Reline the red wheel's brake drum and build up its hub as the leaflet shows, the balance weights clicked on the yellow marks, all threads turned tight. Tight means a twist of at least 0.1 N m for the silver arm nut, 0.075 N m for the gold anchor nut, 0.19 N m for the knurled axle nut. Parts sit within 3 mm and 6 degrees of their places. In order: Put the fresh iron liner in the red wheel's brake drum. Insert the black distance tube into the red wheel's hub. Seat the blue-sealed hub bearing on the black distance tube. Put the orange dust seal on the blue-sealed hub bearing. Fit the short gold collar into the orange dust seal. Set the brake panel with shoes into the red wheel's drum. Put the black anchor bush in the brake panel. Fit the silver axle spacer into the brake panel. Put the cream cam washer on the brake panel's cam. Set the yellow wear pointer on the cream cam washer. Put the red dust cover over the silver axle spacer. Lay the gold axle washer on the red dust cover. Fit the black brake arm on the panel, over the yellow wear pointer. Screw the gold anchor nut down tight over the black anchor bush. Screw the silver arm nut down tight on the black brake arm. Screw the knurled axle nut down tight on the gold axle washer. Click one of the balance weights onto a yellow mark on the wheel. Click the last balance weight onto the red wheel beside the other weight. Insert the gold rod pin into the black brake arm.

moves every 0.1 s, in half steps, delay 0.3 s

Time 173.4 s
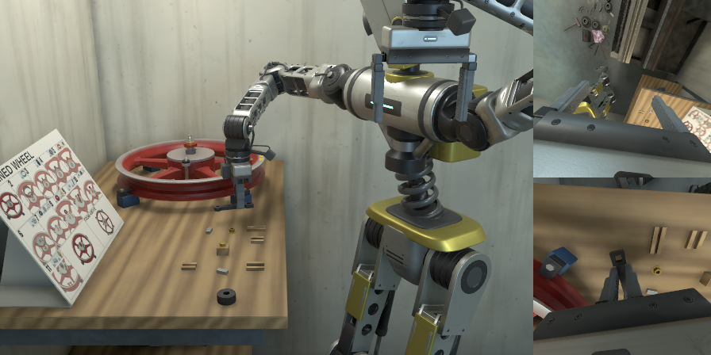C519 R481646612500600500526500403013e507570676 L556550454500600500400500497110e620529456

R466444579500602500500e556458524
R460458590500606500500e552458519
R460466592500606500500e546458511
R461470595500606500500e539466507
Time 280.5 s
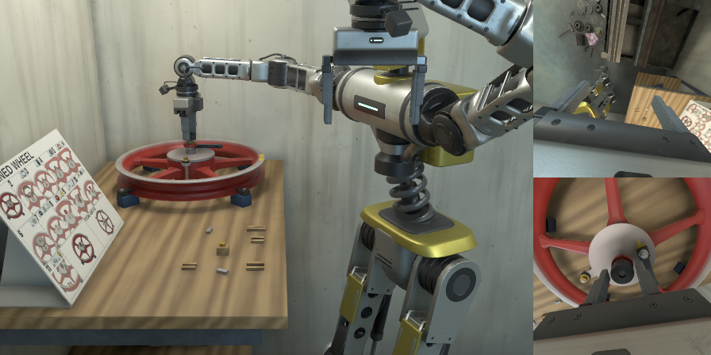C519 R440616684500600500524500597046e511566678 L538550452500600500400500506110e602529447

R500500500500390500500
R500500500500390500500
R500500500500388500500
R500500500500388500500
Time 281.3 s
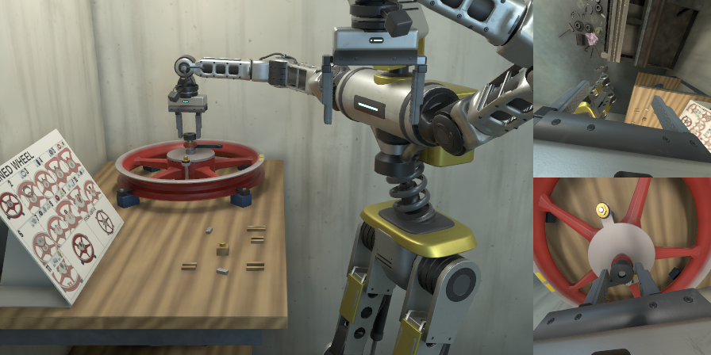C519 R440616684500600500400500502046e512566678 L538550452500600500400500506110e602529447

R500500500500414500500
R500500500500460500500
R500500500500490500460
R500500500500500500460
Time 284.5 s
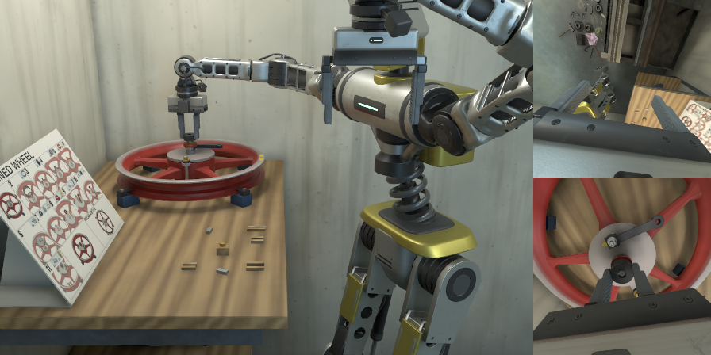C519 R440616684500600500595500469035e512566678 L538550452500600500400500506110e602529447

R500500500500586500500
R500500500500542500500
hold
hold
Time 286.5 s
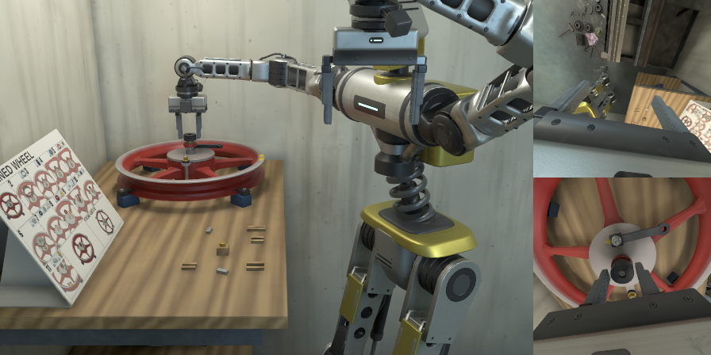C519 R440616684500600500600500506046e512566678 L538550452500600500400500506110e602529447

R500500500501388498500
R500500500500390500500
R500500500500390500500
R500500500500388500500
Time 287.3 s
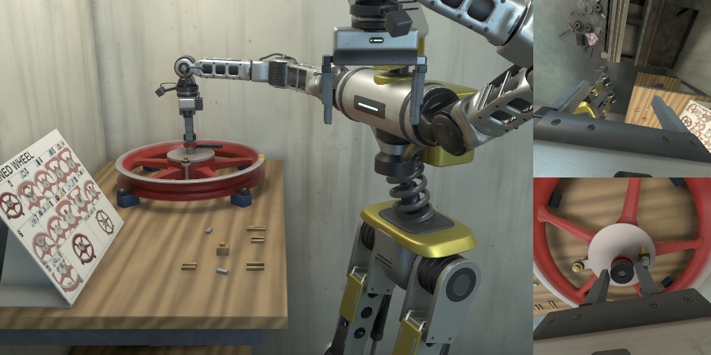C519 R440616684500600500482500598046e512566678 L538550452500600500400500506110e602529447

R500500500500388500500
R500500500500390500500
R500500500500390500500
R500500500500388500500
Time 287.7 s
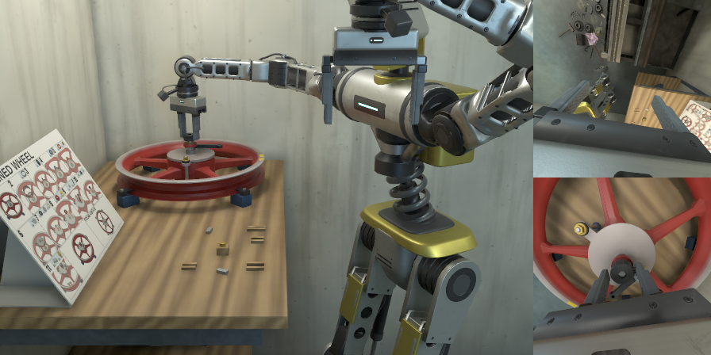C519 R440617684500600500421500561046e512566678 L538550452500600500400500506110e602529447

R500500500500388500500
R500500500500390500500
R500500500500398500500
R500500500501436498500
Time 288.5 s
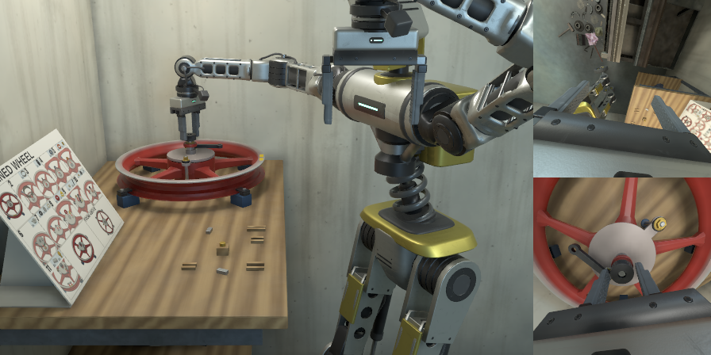C519 R440616684500600500443500418046e512566678 L538550452500600500400500506110e602529447

R500500500499508502490
R500500500500548500490
R500500500500590500500
R500500500500608500500
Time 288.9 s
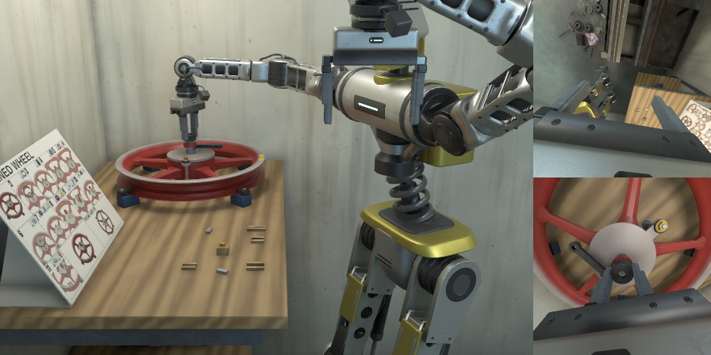C519 R440617684500600500447500415035e512566678 L538550452500600500400500506110e602529447

R500500500500610500500
R500500500500610500500
R500500500500612500500
R500500500500612500500
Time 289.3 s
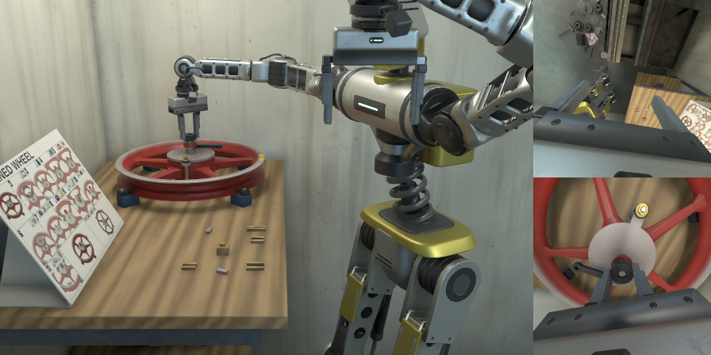C519 R440617684500600500410500457035e512566678 L538550452500600500400500506110e602529447

R500500500500610500500
R500500500502610501500
R500500500502612501500
R500500500500612500500
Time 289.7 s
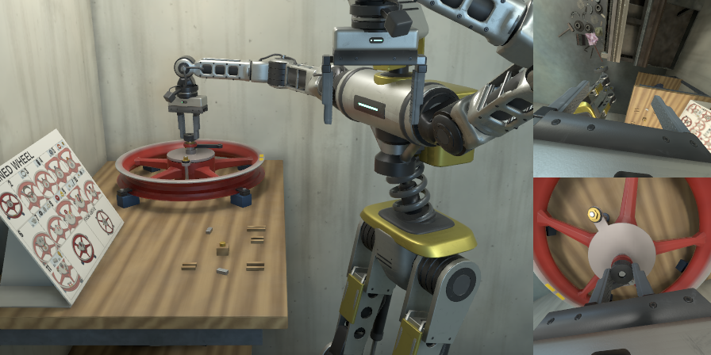C519 R440617684500600500408500538035e511566678 L538550452500600500400500506110e602529447

R500500500502612501500
R500500500502612501500
R500500500500610500500
R500500500500610500500
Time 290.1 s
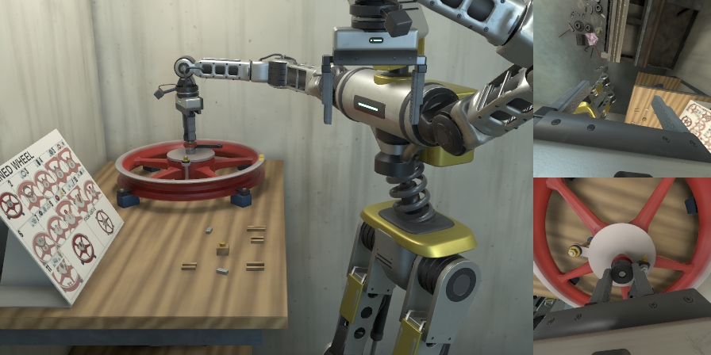C519 R440617684500600500467500595035e511566678 L538550452500600500400500506110e602529447

R500500500502612501500
R500500500500612500500
R500500500500610500500
R500500500500610500500
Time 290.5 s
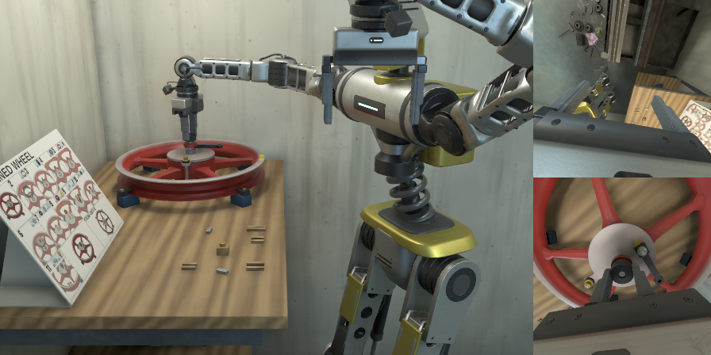C519 R440617684500600500539500592035e512566678 L538550452500600500400500506110e602529447

R500500500500612500500
R500500500500612500500
R500500500500612500500
R500500500500612500500
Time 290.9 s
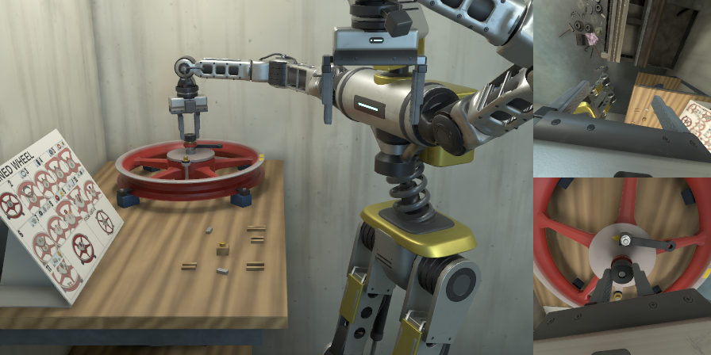C519 R440617684500600500598500521035e512566678 L538550452500600500400500506110e602529447

R500498500500610500500
R500498500500610500500
R500498500500604500500
R500498500500566500500
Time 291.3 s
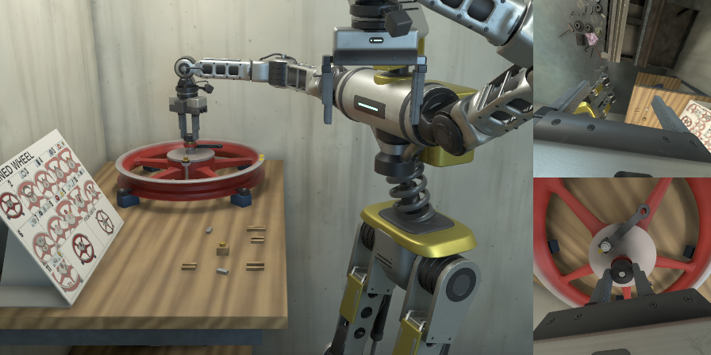C519 R440617684500600500580500441035e512566678 L538550452500600500400500506110e602529447

hold
hold
R500498500500500500500
R500498500500500500511
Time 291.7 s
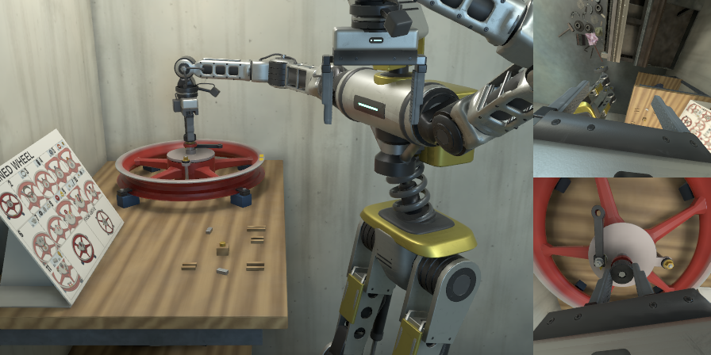C519 R440617684500600500524500403035e512566678 L538550452500600500400500506110e602529447

hold
hold
hold
R500502500500492500500
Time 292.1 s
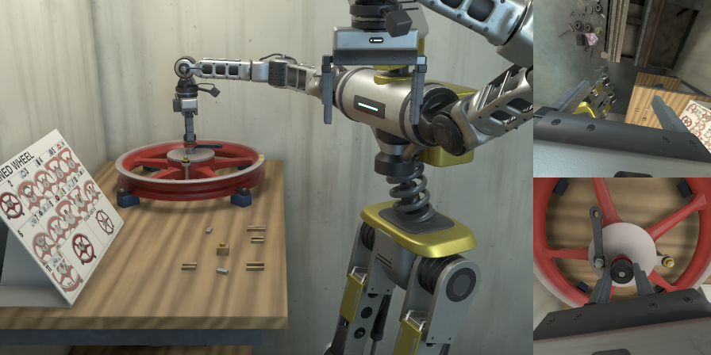C519 R440617684500600500522500403046e512566678 L538550452500600500400500506110e602529447

R500502500500454500500
R500500500500412500500
R500500500500392500500
R500500500500388500500
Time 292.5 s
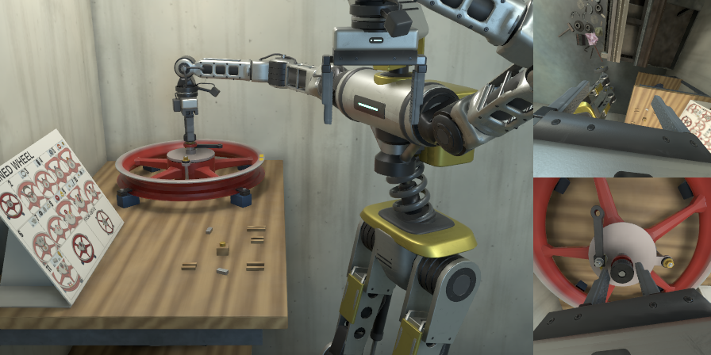C519 R440617684500600500525500403046e512566678 L538550452500600500400500506110e602529447

R500500500500388500500
R500500500500390500500
R500500500500390500500
R500500500500388500500
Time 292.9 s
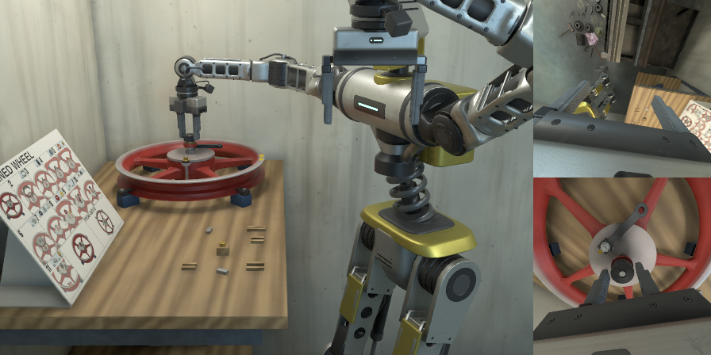C519 R440617684500600500589500455046e512566678 L538550452500600500400500506110e602529447

R500500500502388501500
R500500500502390501500
R500500500501390498500
R500500500500388500500
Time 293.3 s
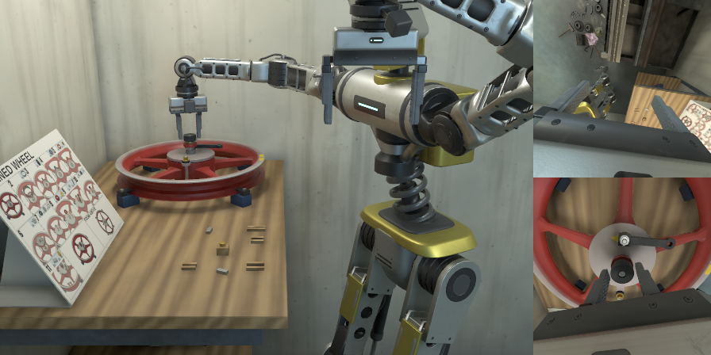C519 R440617684500600499596500527046e512566678 L538550452500600500400500506110e602529447

R500500500500388500500
R500500500500390500500
R498500499500390500500
R500500500500388500500
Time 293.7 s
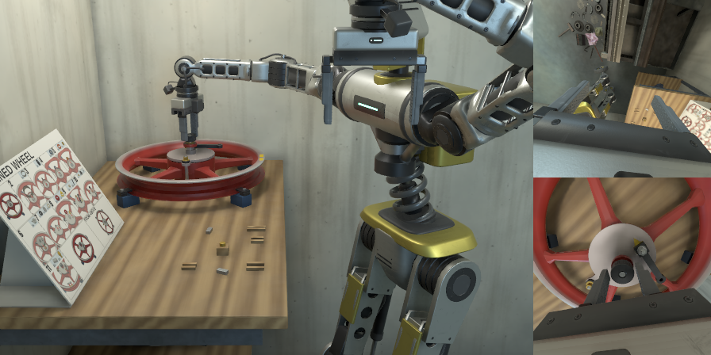C519 R440617684500600500544500590046e512566678 L538550452500600500400500506110e602529447

R500500500500388500500
R500500500500390500500
R500500500500390500500
R500500500500388500500
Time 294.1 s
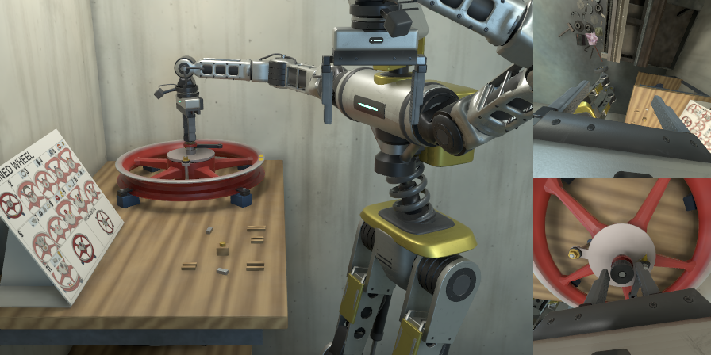C519 R440617684500600500462500592046e512566678 L538550452500600500400500506110e602529447

R500500500500388500500
R500500500500390500500
R500500500501390498500
R500500500501388498500
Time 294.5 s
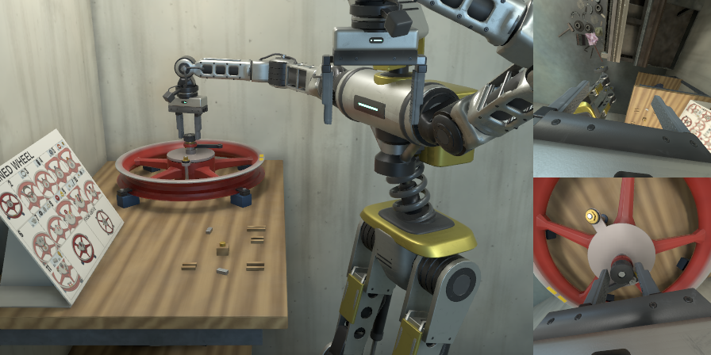C519 R440617684500600500402500522046e512566678 L538550452500600500400500506110e602529447

R500500500500388500500
R502500501500398500500
R502500501500436500500
R500500500500478500460
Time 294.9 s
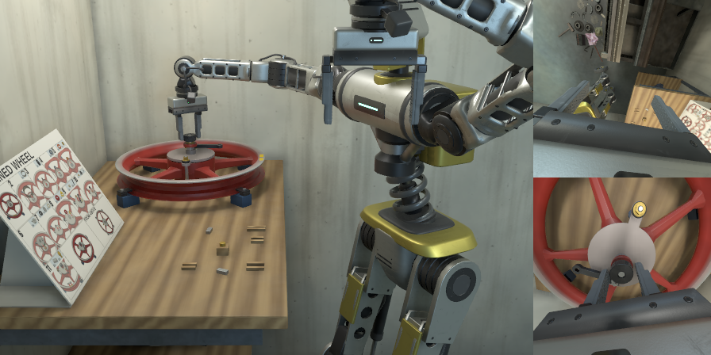C519 R440617684500600500419500442046e511566678 L538550452500600500400500506110e602529447

R500500500500496500460
R500500500500500500465
hold
R500500500500508500500
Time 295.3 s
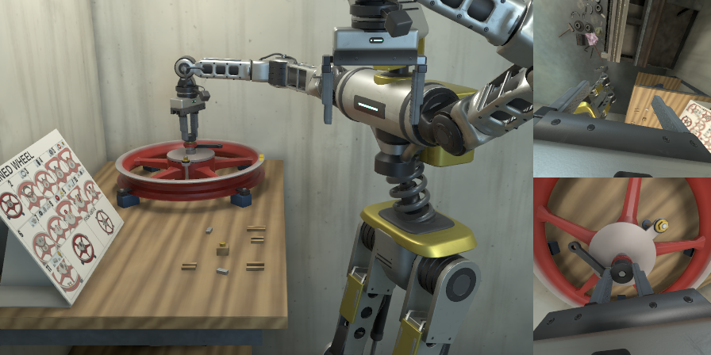C519 R440617684500600500447500415035e512566678 L538550452500600500400500506110e602529447

R500500500500548500500
R500500500500590500500
R500500500500608500500
R500500500500610500500
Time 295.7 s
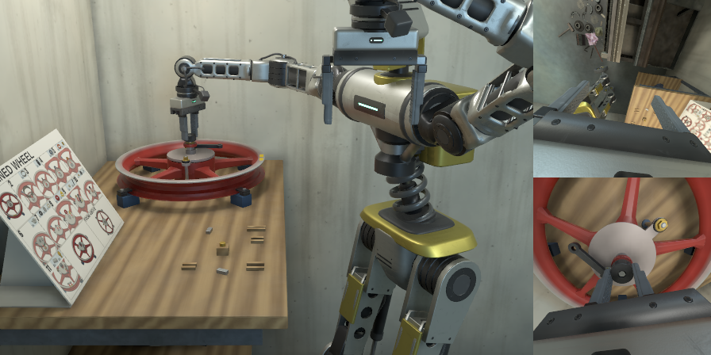C519 R440617684500600500441500419035e512566678 L538550452500600500400500506110e602529447

R500500500500610500500
R500500500500612500500
R500500500500612500500
R500500500499610502500
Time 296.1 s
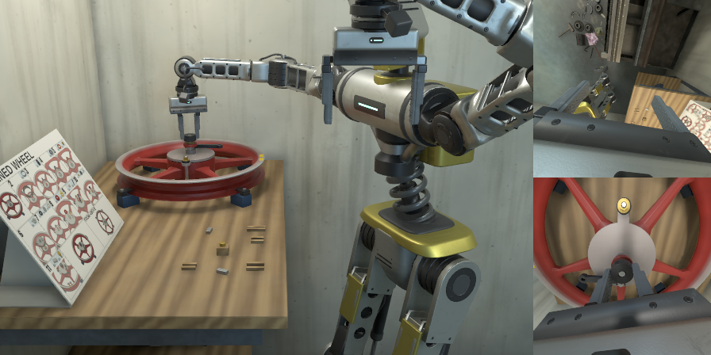C519 R440617684500600500401500486035e512566678 L538550452500600500400500506110e602529447

R500500500499610502500
R498500499500612500500
R498500499500612500500
R498500499500612500500
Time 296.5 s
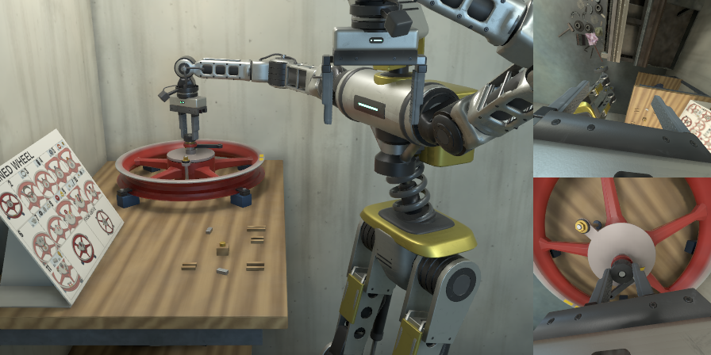C519 R440617684500600500417500556035e512566678 L538550452500600500400500506110e602529447

R500500500500612500500
R500500500502610501500
R500500500502610501500
R500500500500612500500
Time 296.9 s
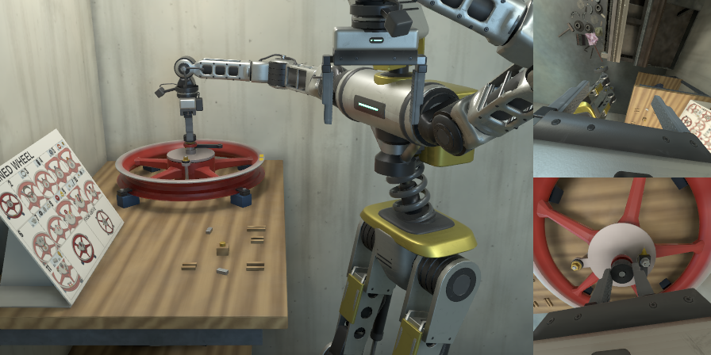C519 R440617684500600500488500599035e511566678 L538550452500600500400500506110e602529447

R499500502500612500500
R499500502502612501500
R499500502502612501500
R500500500500610500500
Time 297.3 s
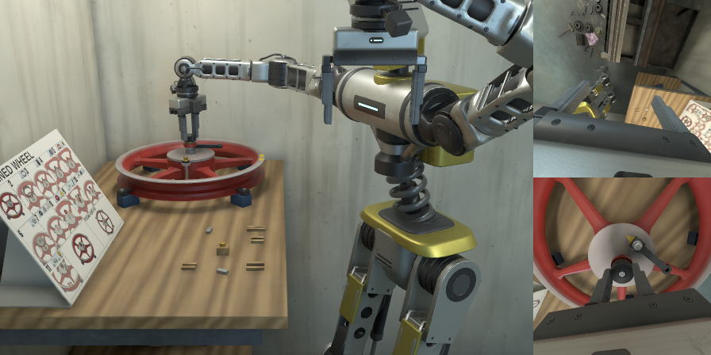C519 R440617684500600500566500575035e512566678 L538550452500600500400500506110e602529447

R500500500500610500500
R500500500500612500500
R500500500500612500500
R500500500500612500500
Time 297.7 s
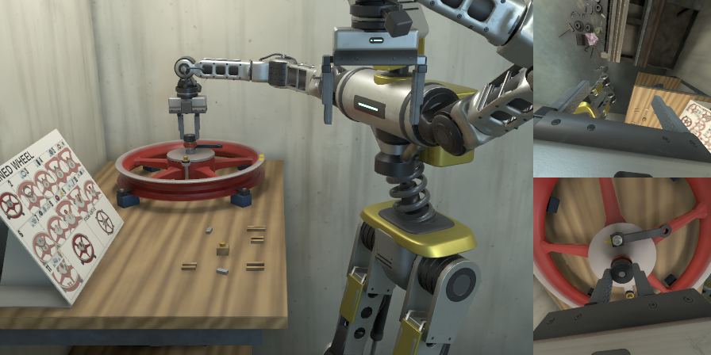C519 R440617684500600500599500490035e512566678 L538550452500600500400500506110e602529447

R500500500500610500500
R500500500500602500500
R500500500500564500500
R500500500500524500500
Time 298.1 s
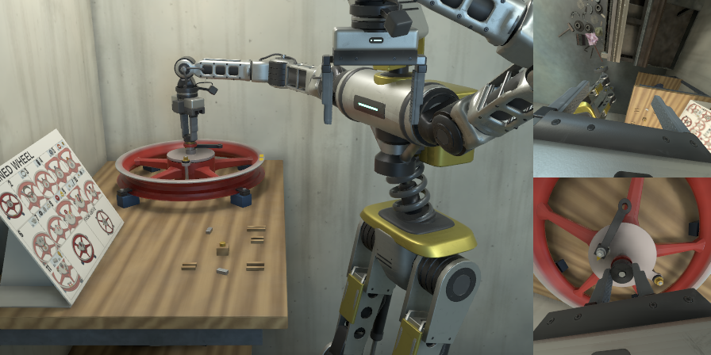C519 R440617684500600500558500419035e512566678 L538550452500600500400500506110e602529447

hold
hold
R500500500500500500511
hold
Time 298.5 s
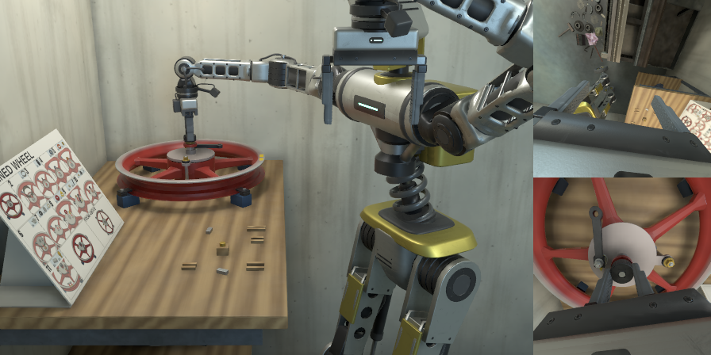C519 R440617684500600500522500403035e512566678 L538550452500600500400500506110e602529447

hold
hold
R500500500500492500500
R500500500500452500500
R500500500500410500500
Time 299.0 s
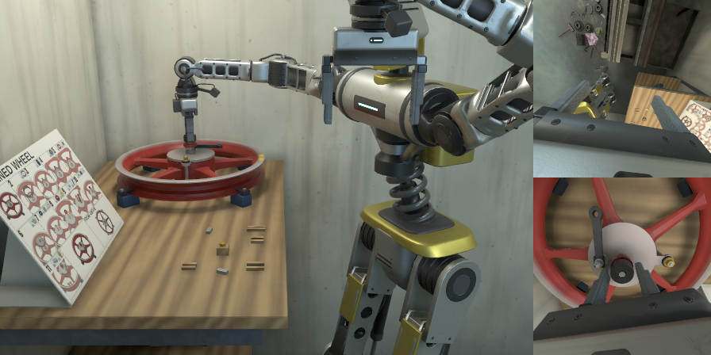C519 R440617684500600500522500403046e512566678 L538550452500600500400500506110e602529447

R500500500500392500500
R500500500500390500500
R500500500500390500500
R500500500500388500500
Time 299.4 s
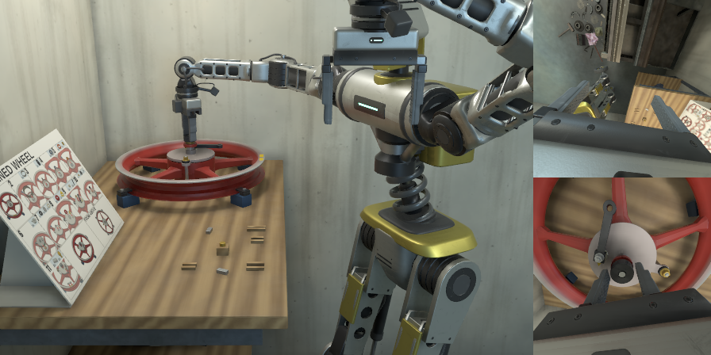C519 R440617684500600500555500416046e512566678 L538550452500600500400500506110e602529447

R500500500500388500500
R500500500500390500500
R500500500502390501500
R500500500502388501500
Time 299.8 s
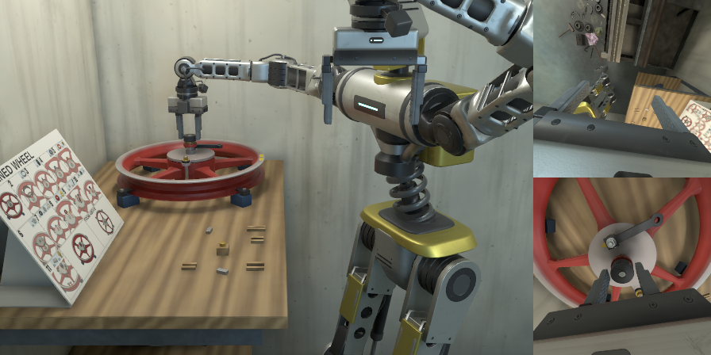C519 R440617684500600500599500485046e512566678 L538550452500600500400500506110e602529447

R500500500500388500500
R500500500500390500500
R500500500500390500500
R500500500500388500500
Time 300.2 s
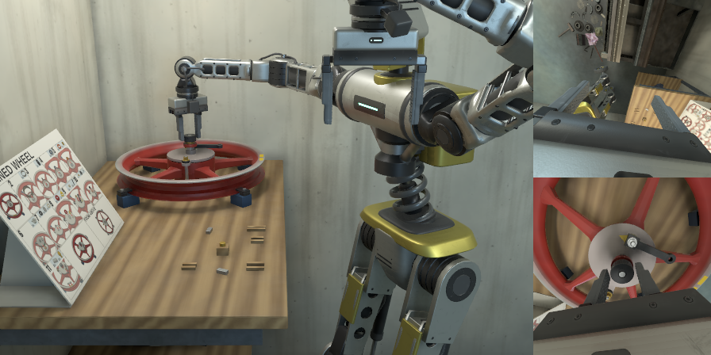C519 R440617684500600500577500564046e512566678 L538550452500600500400500506110e602529447

R500500500500388500500
R500500500500390500500
R500500500500390500500
R500500500500388500500
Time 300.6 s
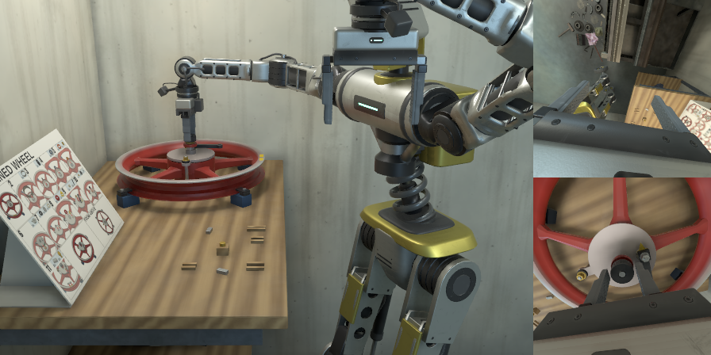C519 R440617684500600500503500600046e512566678 L538550452500600500400500506110e602529447

R500500500500388500500
R500500500500390500500
R500500500500390500500
R500500500500388500500
